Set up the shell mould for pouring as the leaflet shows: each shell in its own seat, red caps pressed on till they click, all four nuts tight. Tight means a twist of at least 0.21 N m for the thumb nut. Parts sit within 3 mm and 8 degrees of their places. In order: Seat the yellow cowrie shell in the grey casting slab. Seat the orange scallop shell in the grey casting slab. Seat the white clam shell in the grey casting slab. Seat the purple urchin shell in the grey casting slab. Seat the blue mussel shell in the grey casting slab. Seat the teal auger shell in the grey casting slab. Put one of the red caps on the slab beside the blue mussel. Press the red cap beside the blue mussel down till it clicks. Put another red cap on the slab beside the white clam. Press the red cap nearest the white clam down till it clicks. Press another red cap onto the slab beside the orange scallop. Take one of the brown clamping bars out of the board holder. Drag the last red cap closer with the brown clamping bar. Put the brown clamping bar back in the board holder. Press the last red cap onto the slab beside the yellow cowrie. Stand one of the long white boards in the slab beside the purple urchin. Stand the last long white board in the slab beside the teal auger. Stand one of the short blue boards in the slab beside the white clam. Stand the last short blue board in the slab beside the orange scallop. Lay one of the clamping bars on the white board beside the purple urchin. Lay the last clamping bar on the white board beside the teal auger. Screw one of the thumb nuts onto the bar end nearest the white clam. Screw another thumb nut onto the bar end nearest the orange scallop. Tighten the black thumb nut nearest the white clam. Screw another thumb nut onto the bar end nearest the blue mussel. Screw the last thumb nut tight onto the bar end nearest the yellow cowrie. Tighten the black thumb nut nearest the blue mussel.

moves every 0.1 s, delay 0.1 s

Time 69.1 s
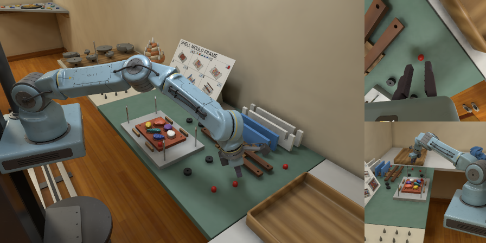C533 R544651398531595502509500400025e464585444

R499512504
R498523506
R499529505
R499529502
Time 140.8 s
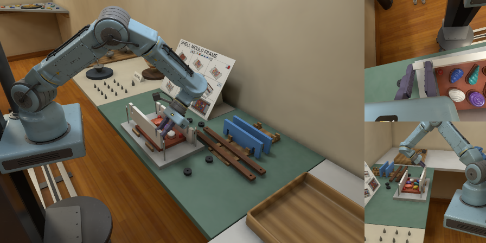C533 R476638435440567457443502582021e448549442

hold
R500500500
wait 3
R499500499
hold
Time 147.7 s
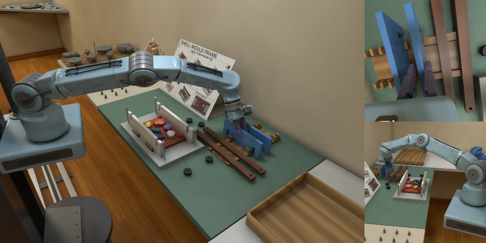C533 R555652453528587459417500444018e465585454

hold
hold
hold
hold
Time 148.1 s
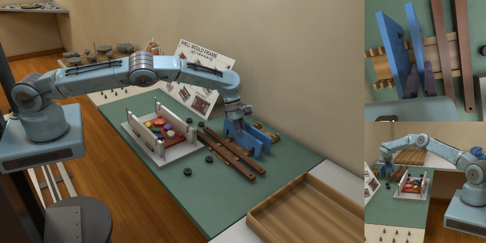C533 R555652453528587459417500444011e465585454

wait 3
R500494500
R499486500
R499479500
R497475499500502500500e497487498
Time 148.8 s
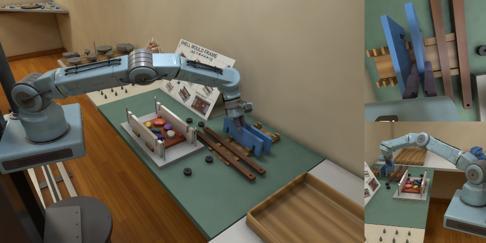C533 R555648453528587459417500444011e464583454

R486472498500510500500e494478497
R472467497500519500500e489466498
R455460496500530500500e483455499
R443456495499538501500e479452500
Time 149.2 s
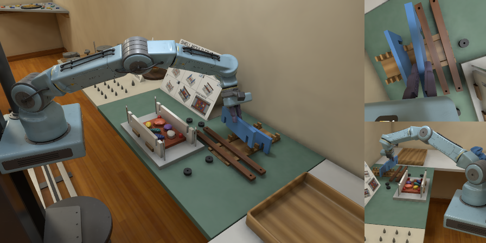C533 R547635452519587454408501462011e461573453

R436460495499542501500e477454498
R435472496500543500500
R436485496500544500500
R436495496499544501500
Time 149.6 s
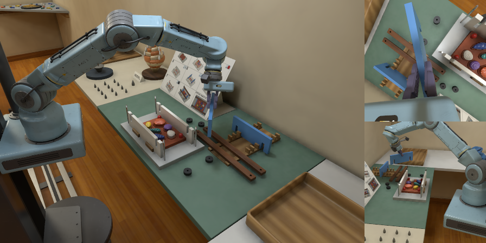C533 R520620449490587452403502523011e451553451

R438506497499542501500
R443514498500538501500e485485478
R457520499500529501500
R474521499500519501500
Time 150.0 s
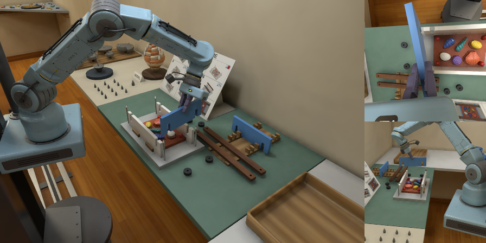C533 R494624448464587465432501573011e443543444

R487515501
R496505500500503500500
hold
R500500500
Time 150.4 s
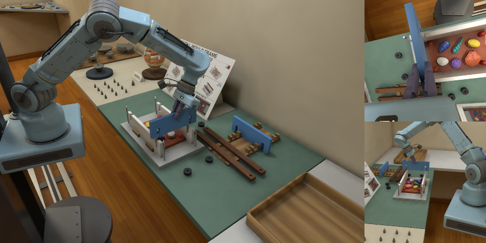C533 R490628448460586470442501581011e443543441

hold
R498501501501501499500
R497502501502501499500
R498505500
R500508500501501500500
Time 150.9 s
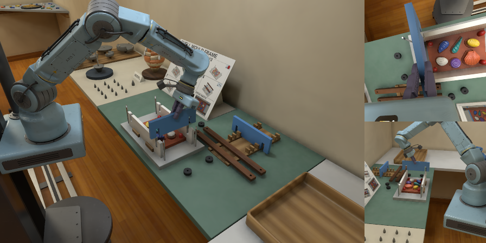C533 R489629448460587471442501582011e442542440

R501513500
R500516500
R500517501
R500517501
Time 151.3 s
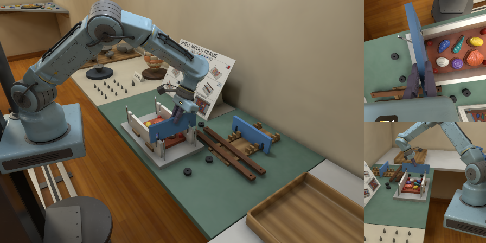C533 R489634448460587472443500582011e444545439

R500516500
R500514500
R501512499500499500500
R501511499
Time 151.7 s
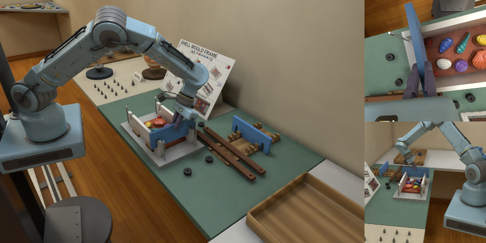C533 R489641448460587472443500582011e447548439

R501510499
R501509500
R501509500e504506496
R500509501
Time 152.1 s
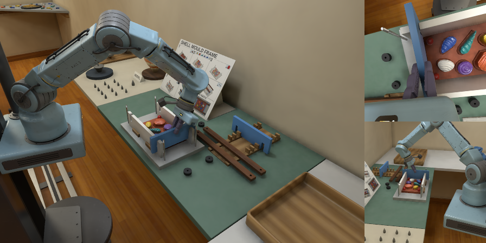C533 R489646448460587472443500582011e449551439

R499507501
R499505501
R500503501
R500501501
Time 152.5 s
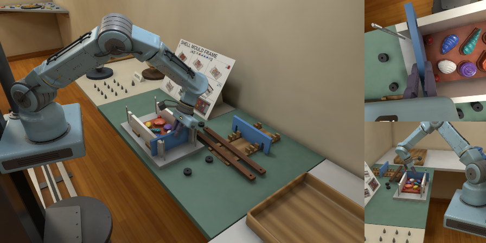C533 R489649448460587472442500582011e450553438

hold
hold
R500500500500500500510
R500500500500500500506
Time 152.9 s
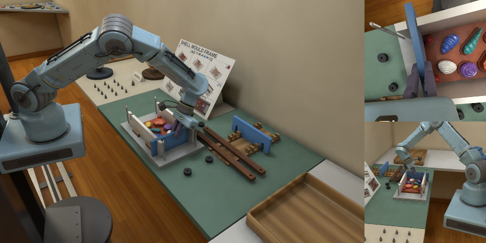C533 R489650448460587472442500582012e450553438

hold
hold
R500495501
R499487501
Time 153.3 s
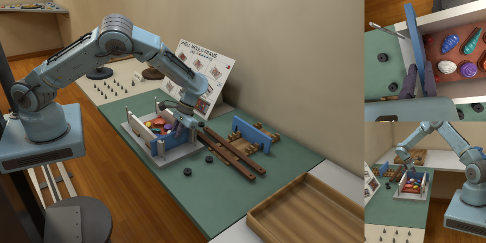C533 R489650448460587472442500582017e450553438

R502477502500497500500
R509466502499493500500
R522467503498485500500
R537478504497476500500
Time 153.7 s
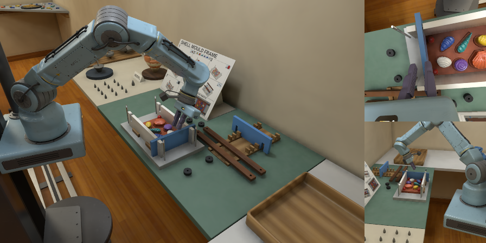C533 R492638449463587468436501577017e447548440

R548491506495469500500
R554497508495464499500e515520524
R555500510495462499503e515522521
R557501510494462499500
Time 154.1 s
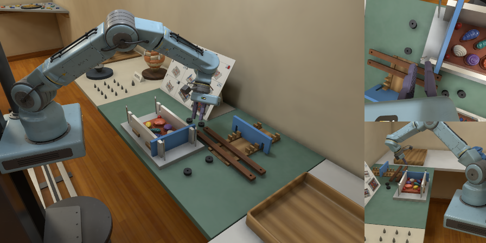C533 R513633452483585450408505539017e451553450

R558501511494462499500
R558500511495461499500
R556501511495462499500
R554502512495464498500
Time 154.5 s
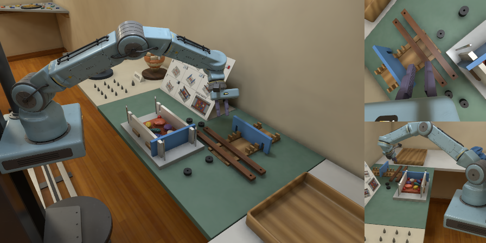C533 R537633457515580442402506483020e457562459

R545508511496470498500
R532517508497478499500e509524497
R518519504499487499500e508518496
R508511501500495499500e503508498
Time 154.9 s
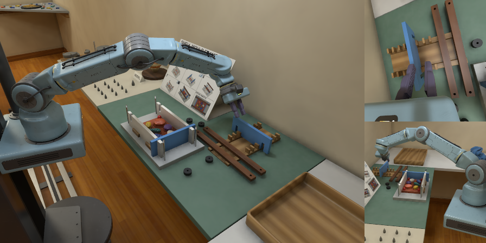C533 R554638461537577448416505447020e461572461

hold
hold
hold
R504504503
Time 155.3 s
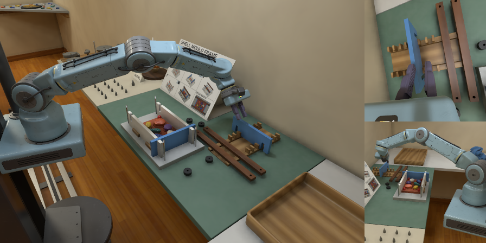C533 R555639461539577449417506444020e462574460

R509509506
R513515509
R513518509
R509519507
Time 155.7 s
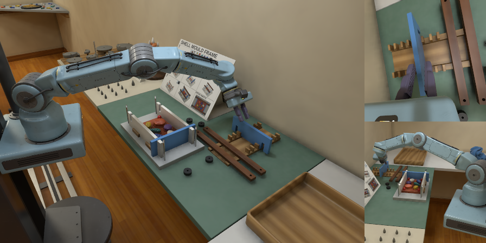C533 R559644464539577449417506444020e463581464

R504517503
R501513501500499500500
R501511501
R500506500
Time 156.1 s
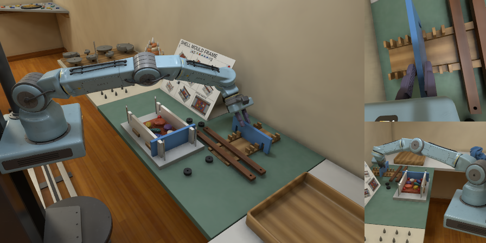C533 R561651466539577449417505444020e465590467

R500502500
hold
R500500500500500500480
R500500500
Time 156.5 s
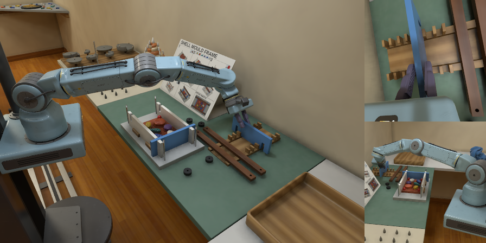C533 R561652466540577449418505444020e465591467

hold
hold
hold
hold
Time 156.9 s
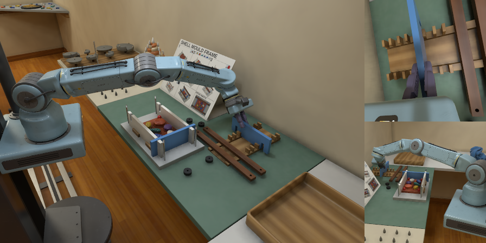C533 R561652466540577449417505444011e465591467

R500493500
R499486500
R498479499500501500500
R495475500500502500500
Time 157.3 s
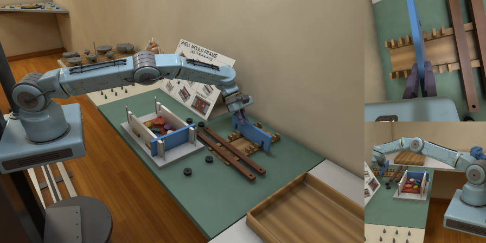C533 R560648466539577449417505444011e465589467

R484470504499507500500
R469465509499514501500
R453459514500521501500e484454506
R442456517500527501500
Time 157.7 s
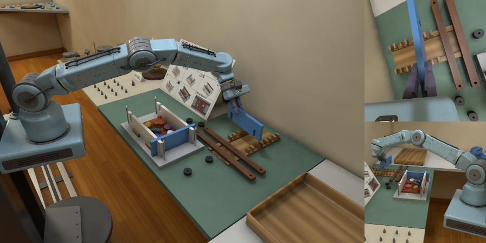C533 R551634468531577444410505457011e462577468

R436464518500530501500
R435477521500531502500
R435488520500530502500
R435496520499530502500e485478505
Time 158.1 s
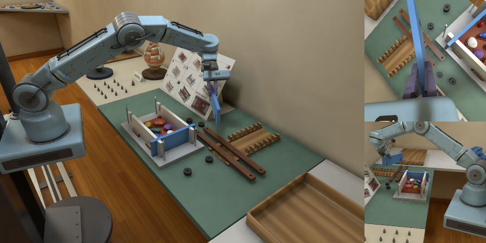C533 R524621476504578437400504499011e453558472

R433499521499531502500
R435500521500530502500
R435500522500530501500
R435501522500531501500
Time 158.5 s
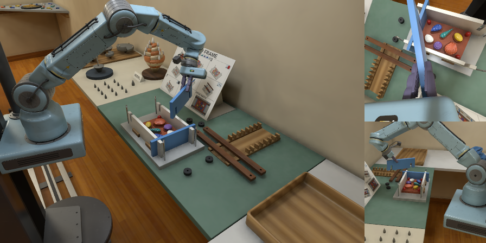C533 R495620485475577442410503543011e446548473

R438506522500529502500
R442513521500527502500e494491488
R456519516500521501500
R473521509500513501500
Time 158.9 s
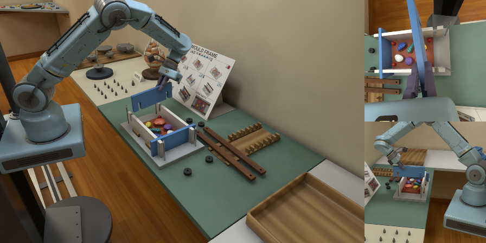C533 R470624494453577457435502576011e441541470

R486514505500507501500
R496505502
hold
hold
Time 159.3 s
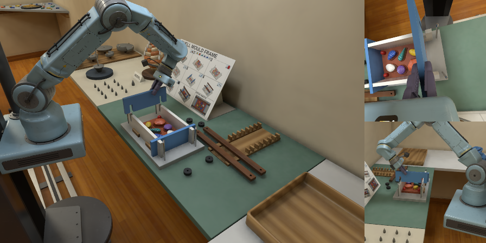C533 R465629495448577462442501581011e442542469

R500501502501500500500
R500502504502501500500
R500505503
R500508501
R500512500
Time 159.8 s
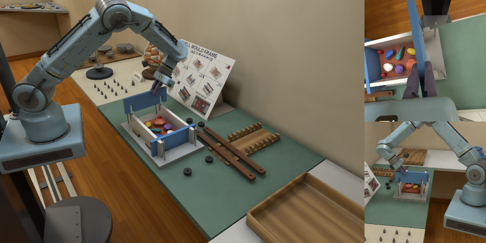C533 R465630496448577464442500582011e443543468

R500515500
R500517500
R500517500
R500516500
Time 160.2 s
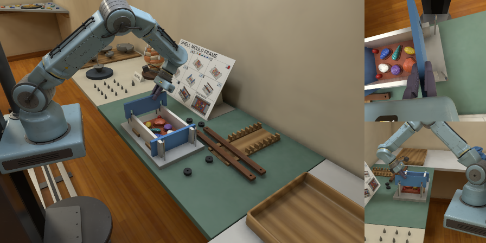C533 R465637496448577464442500582011e445546469

R500514500
R499513501
R500511501
R500510501
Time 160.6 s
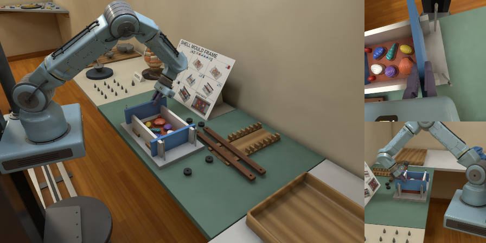C533 R464643496448577463442500582011e448550470

R500509501
R500509501
R501508500
R501507500e505506497
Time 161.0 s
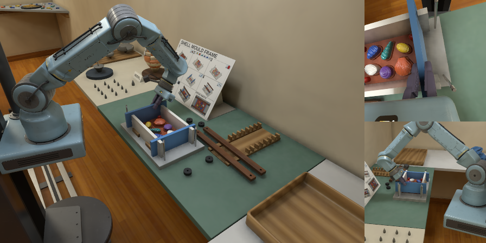C533 R464647496448577463442500582011e450552471

R501506500
hold
hold
hold
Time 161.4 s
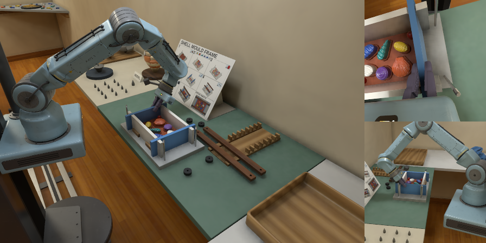C533 R464650496448577463442500582011e451554470

R501500500501500500510
R501500500501500500509
hold
hold
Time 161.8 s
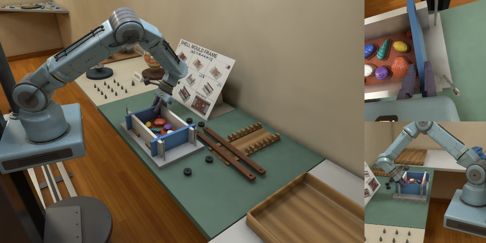C533 R465650496448577464442499582020e451554470

R500495500
R499486501
R502477500499502498500
R508472496499506497500
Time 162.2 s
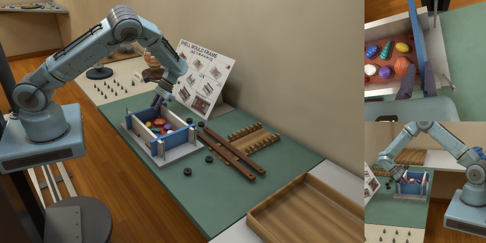C533 R465646497448578464443500582020e450552469

R519477489499514493500
R532489480498525488500
R542499475497532485503
R548502473497535484500
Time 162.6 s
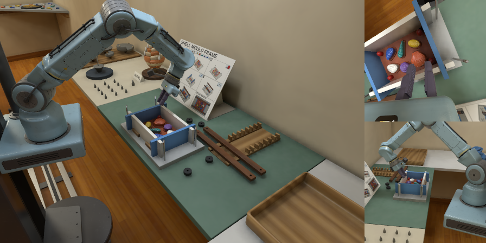C533 R475638490451584476468508594020e447546465

R550502472497537482504e504504477
R550502471496537482500e503504478
R550502471496537482500
R551502471497538481500
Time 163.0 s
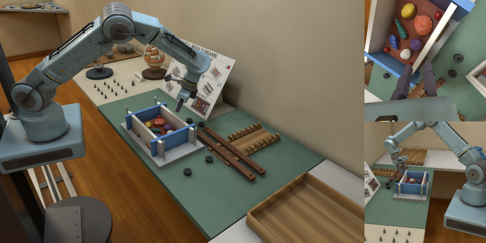C533 R497639478467594494526515595027e448548455

R550503471497537482504
R548505472497535483500
R541512477497529485500
R528520484498520489500
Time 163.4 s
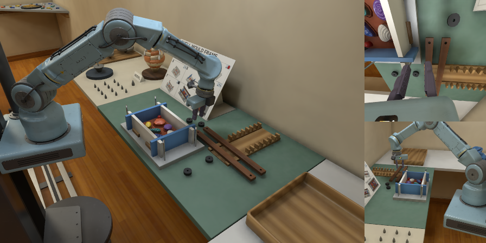C533 R518641466492600501574505567031e450551451

R516519492499511494500
R506510497
hold
hold
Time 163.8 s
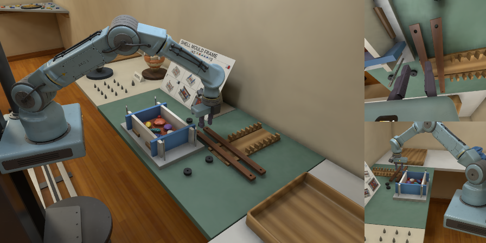C533 R524646462500600500583500556031e453556451

R500501501500500500500
R502502498
R505505492
R511509483
R516513476500501500500
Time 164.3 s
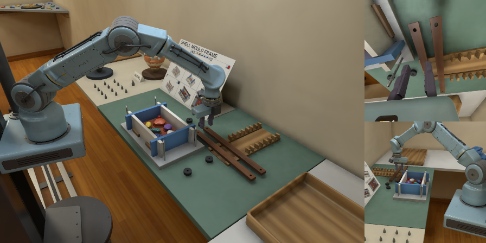C533 R525647461500600500583500556031e454557450

R519516472
R519516470
R519516471
R517515474
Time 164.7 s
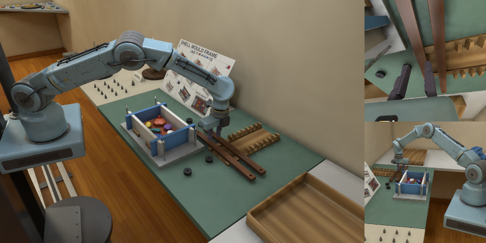C533 R533654449499600500583500555031e459568445

R513515481500501499500
R507516490
R502517497
R501514499e502510496
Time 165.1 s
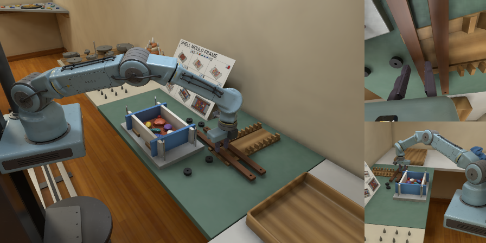C533 R538660441500600500584500555031e462579442

R500509500
R500504500
hold
hold
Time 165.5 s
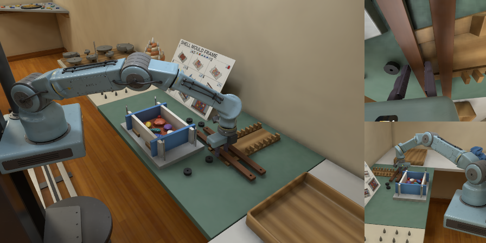C533 R538665441500600500584500554031e463582441

R500500500500500500469
hold
hold
hold
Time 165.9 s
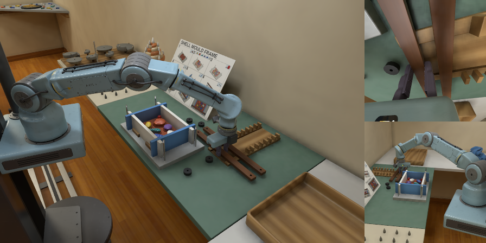C533 R539665441500600500584500554024e463582441

hold
hold
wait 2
R500492500
R498482501
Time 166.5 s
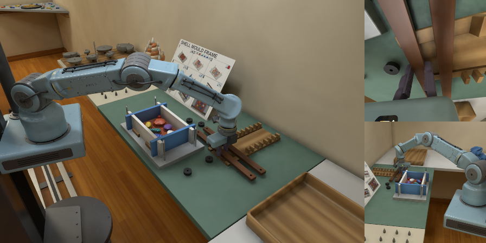C533 R538665441500600500584500555023e463582441

R492468507
R483459515499499500500
R472455525
R463458532500499501500
